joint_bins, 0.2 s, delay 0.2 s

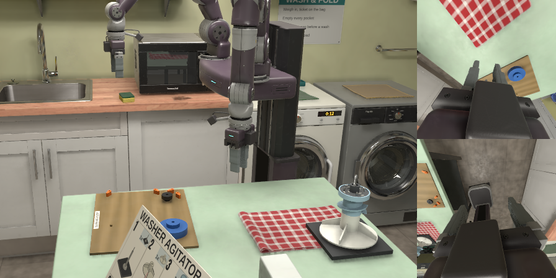R joints -3 19 22 94 0 45 4, 459 -166 356, 0 -1 -100, 0 -100 1, 94. L joints 62 31 31 114 -7 5 73, 200 451 188, -1 1 -100, 80 60 0, 33. Torso joints 935. Base. Camera 734 1714 761, -31 -89 -34, -95 32 2

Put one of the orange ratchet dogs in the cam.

128 134 119 135 128 123 128 255 96 134 138 114 139 126 154 91 132 128 128 128
